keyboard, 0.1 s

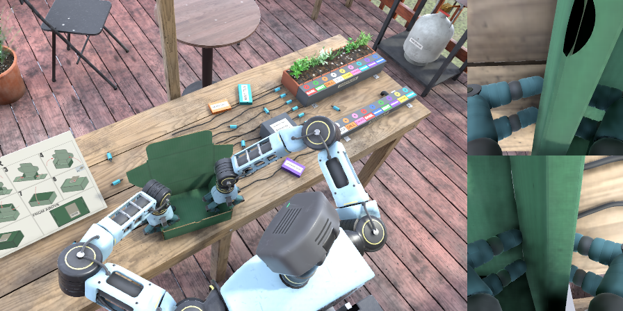R 41 1161 586, 0 100 0, 94 0 35, 30, tips 19 -28 113, 19 18 109, -19 18 109, -19 -28 112. L -169 1171 507, -4 100 -1, 87 4 49, 4, tips 18 13 107, 19 -7 106, -19 -13 107, -19 7 106. Base. Camera 1171, 6 82 57, 100 -7 0

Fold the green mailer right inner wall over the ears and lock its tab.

R> d1 x13 thumb 0 6 -3 index 0 -7 -4 middle 0 -7 -4 ring 0 8 -4 L> x4
